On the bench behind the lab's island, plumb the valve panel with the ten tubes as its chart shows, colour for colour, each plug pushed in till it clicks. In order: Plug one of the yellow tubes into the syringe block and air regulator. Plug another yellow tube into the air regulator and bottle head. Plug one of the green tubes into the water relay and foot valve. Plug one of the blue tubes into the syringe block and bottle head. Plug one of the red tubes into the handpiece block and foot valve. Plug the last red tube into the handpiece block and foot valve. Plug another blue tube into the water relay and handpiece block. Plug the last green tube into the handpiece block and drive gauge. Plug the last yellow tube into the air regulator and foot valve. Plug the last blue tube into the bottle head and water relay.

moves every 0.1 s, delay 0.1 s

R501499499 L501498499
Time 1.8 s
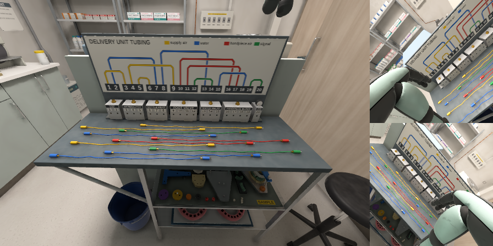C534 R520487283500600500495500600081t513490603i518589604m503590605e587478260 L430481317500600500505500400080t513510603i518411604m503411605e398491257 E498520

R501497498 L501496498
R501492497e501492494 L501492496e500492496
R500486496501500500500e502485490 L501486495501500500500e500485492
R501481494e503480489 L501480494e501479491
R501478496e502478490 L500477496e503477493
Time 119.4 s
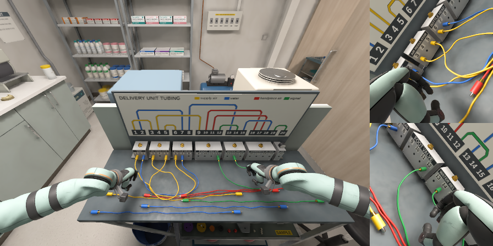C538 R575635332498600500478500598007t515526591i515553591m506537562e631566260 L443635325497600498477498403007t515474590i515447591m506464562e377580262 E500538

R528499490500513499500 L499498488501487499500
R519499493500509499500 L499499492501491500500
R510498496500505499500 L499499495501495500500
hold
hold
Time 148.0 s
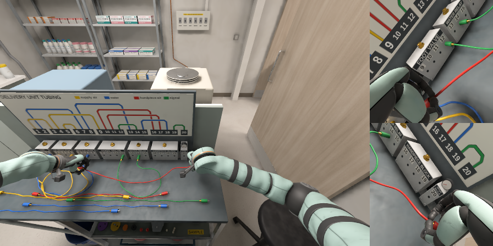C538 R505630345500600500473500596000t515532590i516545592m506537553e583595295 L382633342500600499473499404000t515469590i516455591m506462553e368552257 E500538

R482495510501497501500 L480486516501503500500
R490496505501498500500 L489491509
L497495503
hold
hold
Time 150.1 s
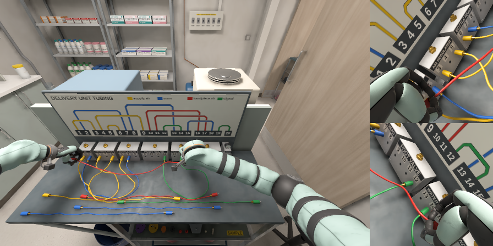C538 R498629349501600500469500595000t515532590i516545592m506537553e579592299 L375629349501600500469500405000t515469590i516455591m506462553e373555260 E500538

B501531499
B501520500
B500509500
R504498499500500501500
R503498498
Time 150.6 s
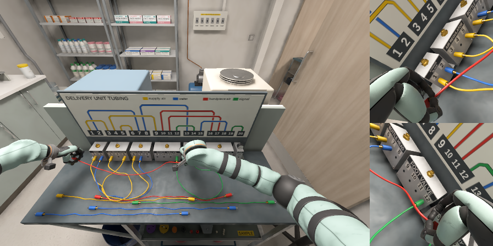C538 R499629349501600500469500595000t515532590i516545592m506537553e577592299 L376629349501600500469500405000t515469590i516455591m506462553e371555260 E500538

hold
hold
hold
hold
hold
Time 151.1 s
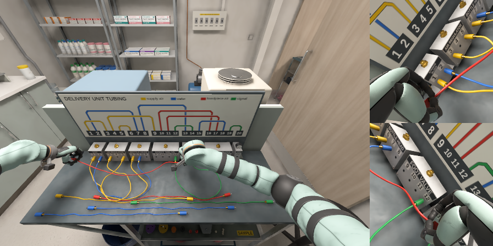C538 R498629349500600500469500595000t515532590i516545592m506537553e575592299 L374629349501600500469500405000t515469590i516455591m506462553e369555260 E500538

hold
hold
hold
hold
R503499499500497500500 L510499499500503500500
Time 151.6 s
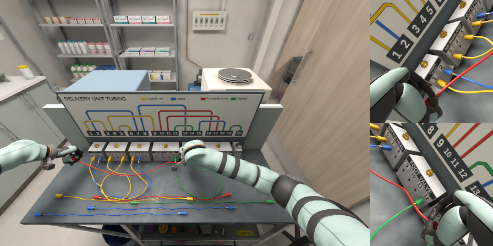C538 R498629349500600500469500595000t515532590i516545592m506537553e574592299 L374629349500600500469500405000t515469590i516455591m506462553e369555260 E500538

R507500499500492500500 L522500499500507500500
R512501499500488500500 L535501499500512500500
R517502499500484501500 L545501498500516500500
R518503499500482501500 L550502498500517500500
R517503500500482500500 L552502499500518500500
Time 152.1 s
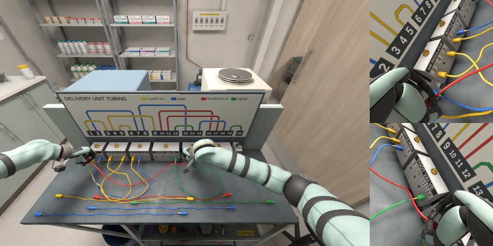C538 R503630349500600500449500586000t515532590i516545592m506537553e582590299 L391630349500600500450500413000t515469590i516455591m506462553e370557262 E500538

R517503500500482500500 L552503499500518500500
R517502499500482500500 L551503499500518500500
R517502499500482500500 L551503499500518500500e511511518
R517503499500481500500 L551502498500518499500e513511521
R517503499500481500500 L552502498500518499500
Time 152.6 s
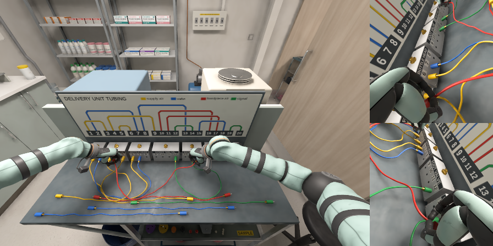C538 R512632349500600500423500563000t515532590i516545592m506537553e593585297 L419633349500600500424500435000t515469590i516455591m506462553e375563271 E500538

R517503500500482500500 L552502499500518500500
R518503500499482500500 L551503499500518500500
R517502499500481500500 L551503499500518500500
R517502499500481500500 L551502498500518500500
R517503499500482500500 L551502498501518500500
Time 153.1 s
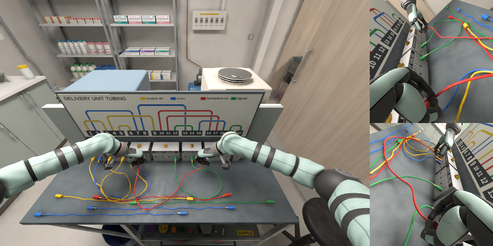C538 R521635350500600500405500532000t515532590i516545592m506537553e598580297 L448635349500600500406500466000t515469590i516455591m506462553e385571284 E500538

R516503499500482500500 L550503499501517499500
R515505500500483500500 L546505500500516499500
R510510504500488500500 L531510504500511500500
R505513507500494500500 L514513506500505500500
R501508504 L504508504
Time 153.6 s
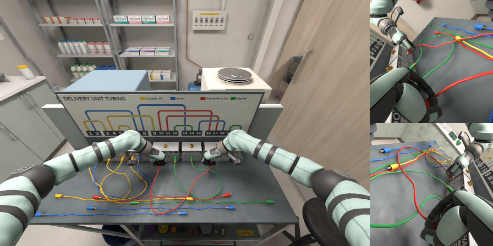C538 R528639351499600500400499505000t515532590i516545592m506537553e597581297 L470640350500600500400500493000t515469590i516455591m506462553e401578296 E500538

hold
hold
hold
R501499499
hold
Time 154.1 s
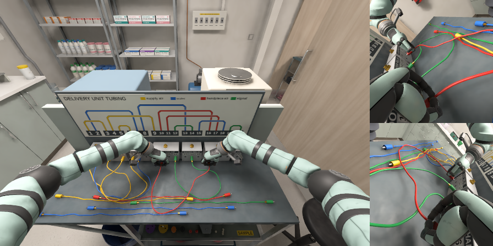C538 R529641352500600500400500504000t515532590i516545592m506537553e595582297 L470641351500600500400500493000t515469590i516455591m506462553e404579297 E500538

hold
L499498499
L499498499
hold
hold
R500499499498500500500
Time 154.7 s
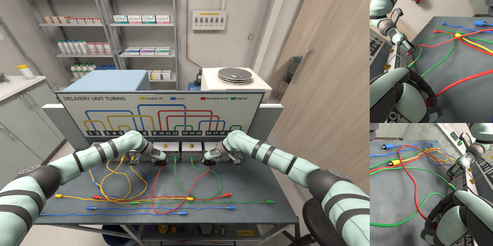C538 R529641352500600500400500504000t515532590i516545592m506537553e595582297 L470641351500600500400500493000t515469590i516455591m506462553e404579296 E500538

R500500499496500500500 L500498499500499500500
R500501499495500500500 L499498499500498500500
R499501498495499500500 L499499499501498500500
R499499498497499500500
hold
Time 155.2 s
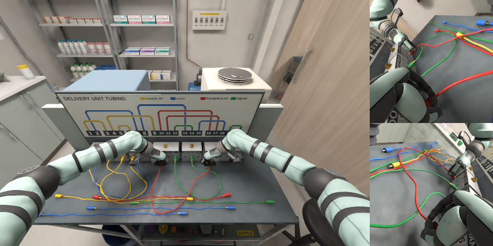C538 R528642352500600492400500503000t515532590i516545592m506537553e593582299 L470641351500600500400500491000t515469590i516455591m506462553e403579296 E500538

hold
hold
hold
R500499501500501499500 L500498500500500501500
R500499502 L500498502
R500499502 L500498502499500500500
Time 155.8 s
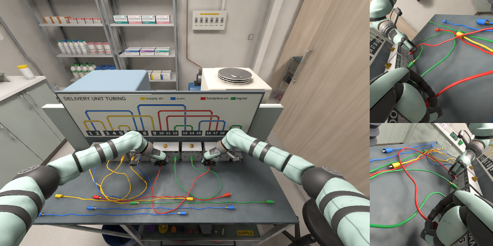C538 R529642352501600492400501504000t515532590i516545592m506537553e592582299 L470641352500600500400500491000t515469590i516455591m506462553e403579296 E500538

R500499503 L500498502
R499498503 L500499503
R499498502 L500499503
R500498502500500500500 L500498502
R501498503 L500498502
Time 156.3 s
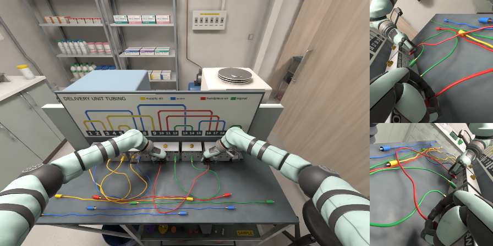C538 R528642354501600491400501504000t515532590i516545592m506537553e590582300 L470641354500600499400500491000t515469590i516455591m506462553e405579297 E500538

R501497505 L501498504
R501497507 L502499506
R501498509 L501500509
R501499511 L500500511
R501499512 L499500512
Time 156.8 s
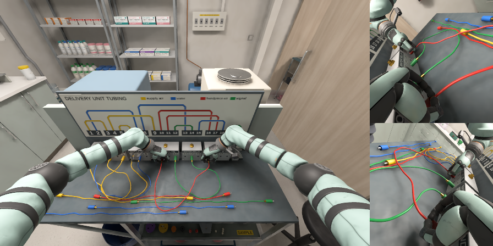C538 R528642358500600491400501504000t517532590i516545592m506537553e588582304 L470641357500600499400500491000t516469590i516455591m506462553e408580300 E500538

R501500513 L498500514
R501500513
hold
R501501509
L499499508500499500500
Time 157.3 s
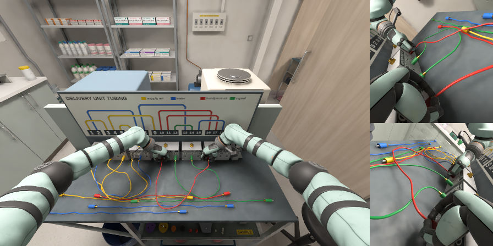C538 R528642361501600492400501503000t517532590i516545592m506537553e585581306 L470642360500600500400500491000t517469590i516455592m506462553e410580303 E500538

R501500504 L499499505
R501500501 L499499501e495495499
R501500500 L499499500
hold
hold
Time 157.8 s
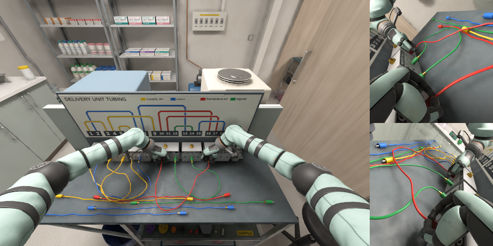C538 R528642358500600492400501504000t517532590i516545592m506537553e586582303 L470642358500600500400500491000t516469590i516455592m506462553e408579300 E500538

R501499499m500501499 L500499499t499495498
R501499497t498503499i500498498m500500501 L500499497t499497499i501502498m500500502
Rt498498500i500503499m499500505 Lt499502500i500496500m500500505
R501498497t498495501i499507500m499498507 L499498497t499505500i499493500m500501509
R501490495500501500500t498494500i499507500 L499491495i498492500
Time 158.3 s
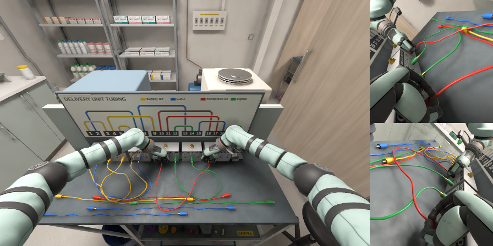C538 R529642357501600491400501504000t516531590i516547591m505537556e588582302 L470642356500600500400500490000t515470590i516453591m506463556e408579299 E500538

R501483493500503500500t499495500m500500502 L497484494500498500500
R503485489500508500500m500500502 L487485489500493500500t500502501i500498500m499500502
R506492486501514499500t500499500 L477490484500487500500
R507495484501517499500m500500502 L472494483500485500500
R508496483501517500500m500500502 L470496483500484500500
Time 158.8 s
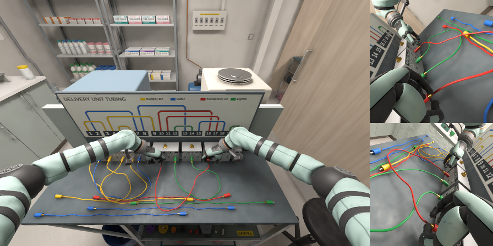C538 R531637352501600492402502520006t514526590i515553592m505536561e597579298 L463637351499600500403500476006t515474591i515447591m505464562e397575294 E500538

R508498484500517500500 L470497483500484500500
R508498485500518500500m500501501 L471498483500484500500
R508498485501518499500 L471499483499484500500
R508498484501517499500 L470499483499484500500
R507498483501517500500 L470498483500484500500
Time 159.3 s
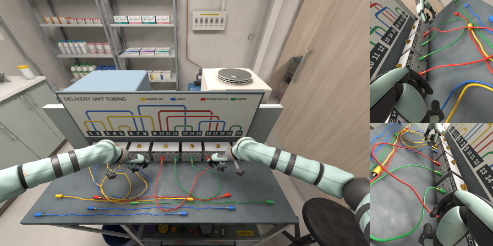C538 R535636344499600494414502552007t514526590i515553592m505537562e609577289 L446636342500600500415499447006t515474591i515447591m505464562e382570280 E500538

R507499483501518500500 L471498483500484500500
R508499484500518499500e510502487 L471499483500483500500
R508499485500518499500 L471499483500483500500
R508499485501518500500 L470499483500484500500
R508499485501517499500 L470500484500484500500
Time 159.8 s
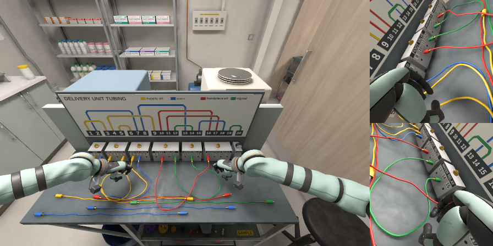C538 R540636336499600496437502578007t514526590i515553592m505537562e616578281 L430636333500600500436500423006t515474591i515447591m505464562e372563266 E500538

R508500484501517499500 L471501483500484500500
R508502484501518499500 L471501483500484500500
R508502485501518499500 L471501483500484500500
R508503485501518499500 L471502483500483500500
R507503485501517499500 L472503484500484500500
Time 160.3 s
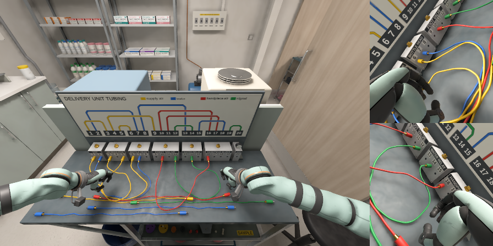C538 R544637328499600499467501594007t514526590i515553592m505537562e618584272 L413637324500600500463500407006t515474591i515447591m505464562e367557252 E500538

R507503485501516499500 L473503485499485501500
R506502489500513500500 L479502488500488501500
R504501492500509500500 L487501492500492500500
L494500496
hold
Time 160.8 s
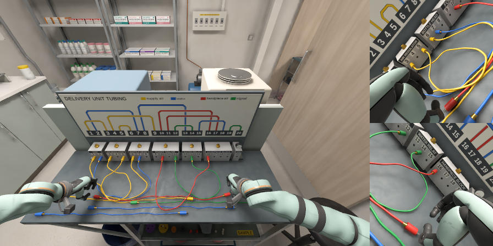C538 R547639322500600500490500600007t514526590i515553592m505537562e617591266 L402639318501600499484500401006t515474591i515447591m505464562e365554243 E500538

hold
hold
hold
hold
L501498498
R501499499
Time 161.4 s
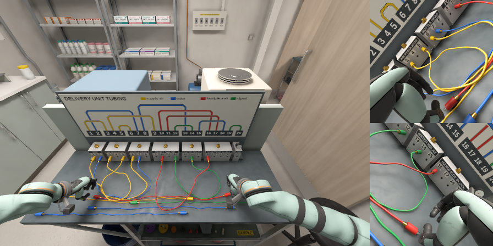C538 R547639322500600499490500599007t514526590i515553592m505537562e617591265 L402639318500600499484499401006t515474591i515447591m505464562e365554243 E500538

hold
hold
R498503498500498500500
R495508497500495500500
R491514496501492500500
R489518496501490500500
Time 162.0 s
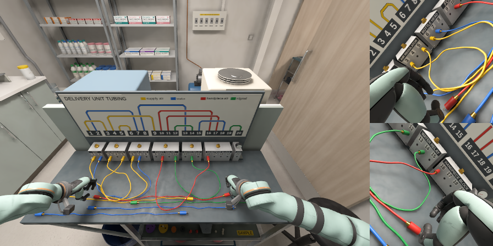C538 R546641322500600499486501599007t514526590i515553592m505537562e616592265 L402639317500600499484499401006t515474591i515447591m505464562e365554243 E500538

R492519497500492500500
R496518498500495500500e497502502
R498515499500497500500
R500510499
R501505499
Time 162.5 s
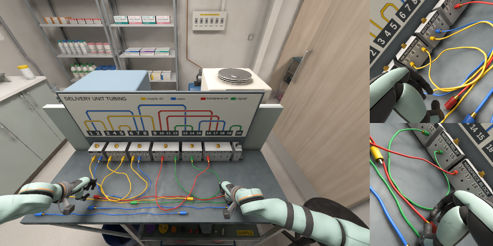C538 R542651321500600500474500597007t514526590i515553592m505537562e614594265 L402639317500600499484499401006t515474591i515447591m505464562e365554243 E500538

hold
hold
hold
Rt501504500i501495500
hold
Rt500504500
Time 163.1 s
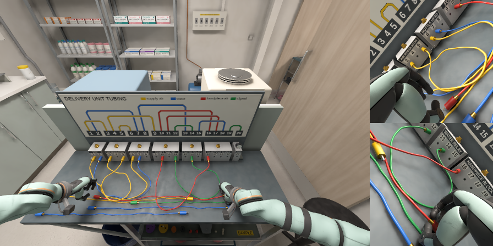C538 R542653321500600500474500597004t515527590i515551592m505537562e614595265 L402639317500600499484499401006t515474591i515447591m505464562e365554243 E500538

Ri500495500
Rt500502500i500495500
Rt500502500i500495500
Rt500499500i500499499
Rt501502499i501496498m500500499
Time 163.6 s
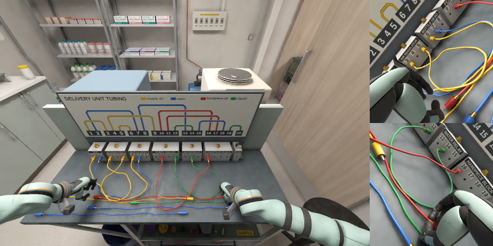C538 R542653321500600500474500597000t515530591i515546592m505537562e614595265 L402639317500600499484499401006t515474591i515447591m505464562e365554243 E500538

Rt500505497i501494496m500500497
Rt500506497
Rm500500497
Rt501505498m500500497
hold
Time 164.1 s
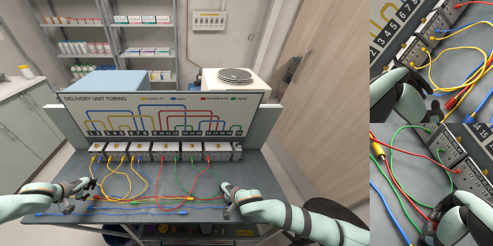C538 R542653321500600500474500597000t514530590i516544591m505537559e614595265 L402639317500600499484499401006t515474591i515447591m505464562e365554243 E500538

Rm500500497
R501494499 L504498499
R502485499 L511496499500499500500
R510481499500501500500m500500498 L521494500500498500500
R524481500500502500500 L531493500500497501500
R535484500500503500500 L539493499501496501500
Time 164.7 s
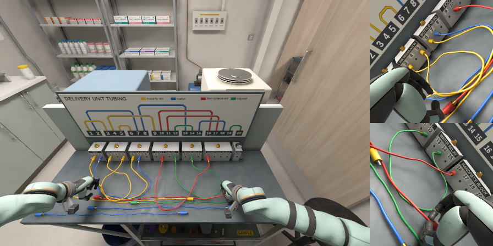C538 R544648321500600500474500597000t515530590i516544591m505537555e616592265 L407638318501600499486499401006t515474591i515447591m505464562e366556243 E500538

R540488500500504501500m500501498 L543494500501496500500
R542490500500504500500 L544495500500496500500e511534515
R542491500500504500500 L544497500500496500500
R541491501500504500500 L543499500500496500500
R542491501500504500500 L543501500500496500500
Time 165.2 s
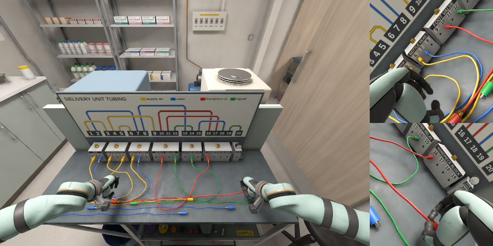C538 R565642322500600500481500598000t515530590i516544591m505538553e628576258 L429636318500600500494500400006t515474591i515447591m505464562e371575250 E500538

R541490501500504500500e513464489 L542502500500497500500
R541490500500504499500 L540504499500497500500
R536491500500504499500 L533504499500497500500
R527492500 L523503499501498500500
R517495499500501500500 L512502499
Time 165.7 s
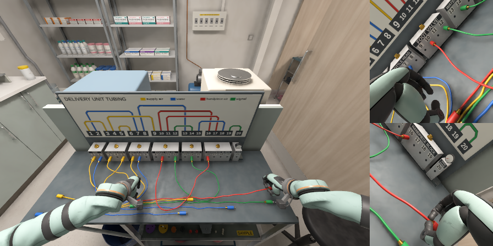C538 R587638323500600500489500599000t515530590i516544591m505538552e634558251 L451638319500600500501500400006t515474591i515447591m505464562e386596259 E500538

R506497499 L504500499500499500500
hold
hold
R499498499
hold
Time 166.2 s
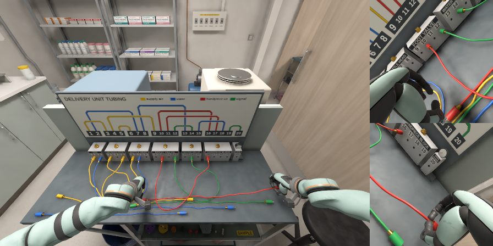C538 R592637323500600500490500599000t515530590i516544591m505538552e635555251 L455639319500600500502500400006t515474591i515447591m505464562e390599260 E500538

R499498499 L499499499
L498499499
hold
hold
R499498499
hold
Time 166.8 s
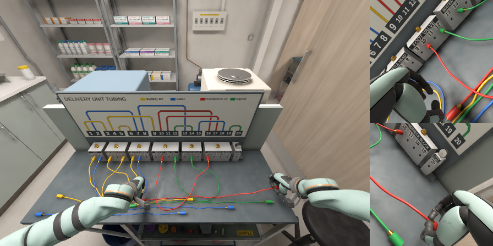C538 R592637323500600500490500599000t515530590i516544591m505538552e635555251 L454639319500600500502500400006t515474591i515447591m505464562e389599259 E500538

L499499497500499500500
L497498493500497500500
L497498491500496500500e498501495
L496499490500496500500e499502495
L497499492500497500500e499503494
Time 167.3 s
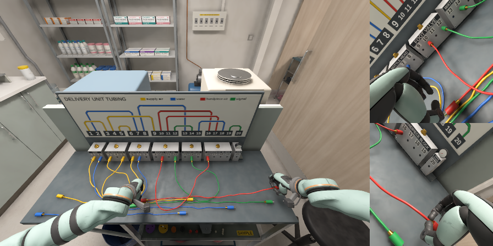C538 R592637323500600500490500599000t515530590i516544591m505538552e635555251 L454639316500600500507500400006t515474591i515447591m505464562e389600258 E500538

hold
hold
hold
L504506499
L509514499
L512520500
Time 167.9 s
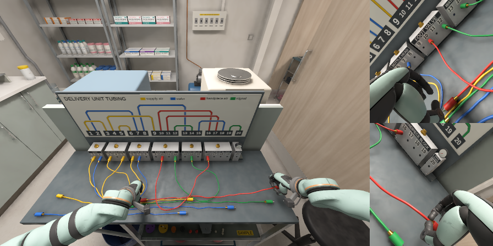C538 R592636323500600500490500599000t515530590i516544591m505538552e635554250 L454640315500600500508500400006t515474591i515447591m505464562e390601256 E500538

L512522500
L507520500
L502516499e501500501
L499508499e499498501
hold
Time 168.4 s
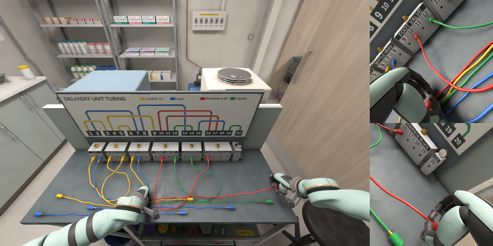C538 R592636323500600500490500599000t515530590i516544591m505538552e634554251 L459652315500600500508500400006t515474591i515447591m505464562e394605257 E500538

L499499499
hold
Lt500496500i500502500
Lt500494500i500505500
hold
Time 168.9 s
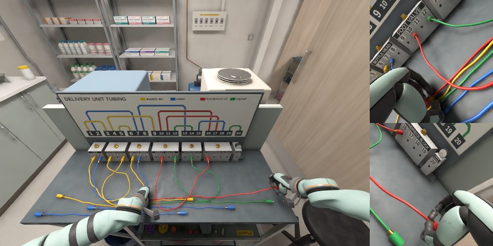C538 R592637323500600500490500599000t515530590i516544591m505538552e635555251 L459653315500600500508500400006t515474591i515447591m505464562e394605257 E500538

Li501505500
Lt500498500i500499500
Lt500498500i500499500
Lt500497500
Lt500496500
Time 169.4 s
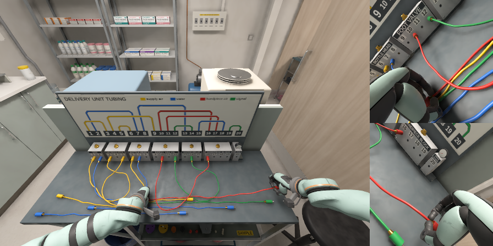C538 R592637323500600500490500599000t515530590i516544591m505538552e635555251 L459653315500600500508500400000t515469591i515450592m505464562e394605257 E500538

Lt500495499
hold
Lt500495499
Lt500499499i500502499
Lt501497498i501505498m500500498
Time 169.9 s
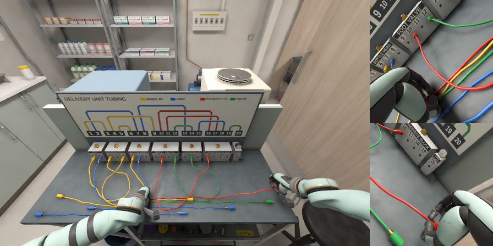C538 R592637323500600500490500599000t515530590i516544591m505538552e635555251 L459653315500600500508500400000t515465591i515449592m505464562e394605257 E500538

Lt501496497i501506497m501500497
R499498500 L500498499
R495497506501499500500 L501490499m500500497
R491496514501497500500 L502481501501501500500m500500497
R486495524500494500500 L497477513500506500500i501505498
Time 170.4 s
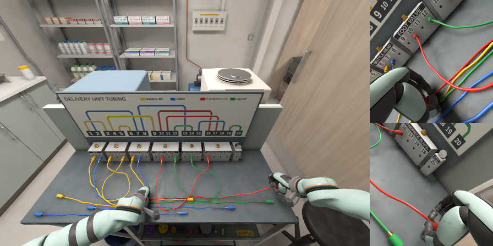C538 R591636324500600500489500599000t515530590i516544591m505538552e634555251 L459651315500600500508500400000t515464590i515451591m506463559e395605257 E500538

R480493532500492500500 L490476527500510500500m500500497
R477492538500490500500 L485478538500512500500
R475493538500489500500 L481480543500514499500m500500498e481465528
R475493533500487500500 L481480543500515499500i500505497m500500498e483463526
R475494525501485500500 L482481541500516500500
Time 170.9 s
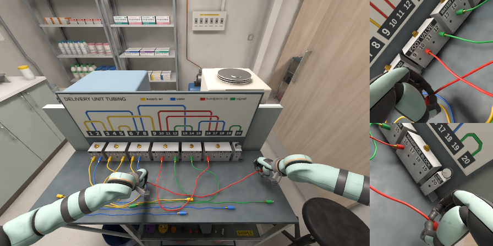C538 R580634342500600500473500596000t515530590i516544591m505538552e630562266 L453639331500600500489500401000t515464590i516451592m505463555e387593268 E500538

R477496513501485500500 L489484533500517500500
R481499504501485500500 L498489523501517499500m500499499
R482500500501484500500 L507494512501517499500
R482501499500484500500 L513499504501517500500
R482500500500484500500 L515501501501518500500
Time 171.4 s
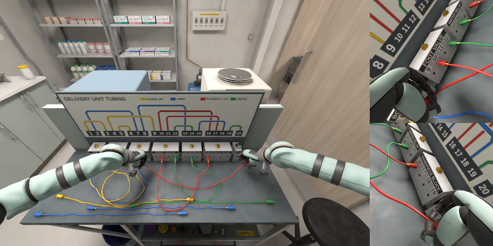C538 R568633349500600500446500584000t515530590i516544591m505538552e625564276 L450633347500600500458500409000t515464590i515451591m505463553e385580277 E500538

R481501500500484500500 L516501500500518500500
R481501500500484501500 L516501500500517500500
R482500500500484501500 L516501500500517500500
R482500499500484500500 L516500500500518500500
R481500499500484500500 L517501499500518499500
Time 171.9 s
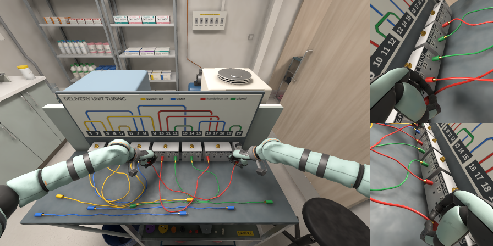C538 R558635349499600500423499563000t515530590i516544591m505538552e620566282 L459634348500600500430500428000t515464590i515451591m505462553e388578283 E500538

R482500499500484500500 L516501499500518499500
R482501499500484500500 L516500500500518500500
R481501500500484500500 L516501500500517500500
R481500500500484500500 L516501500500517500500
R482500499500484500500 L516500500500518500500
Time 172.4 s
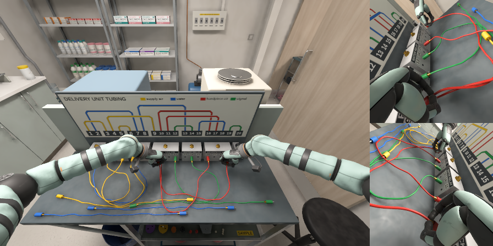C538 R548636350500600500407500536000t515530590i516544591m505538552e613570289 L468636348500600500410500456000t515464590i515451591m505462553e395578290 E500538

R482501499500485500500 L516501500500518500500
R482502500501485500500 L516502500500517500500
R484504502501486500500 L514503501501515500500
R489508505500491500500 L509508504501510500500
R495511506500496500500 L505512507500505500500
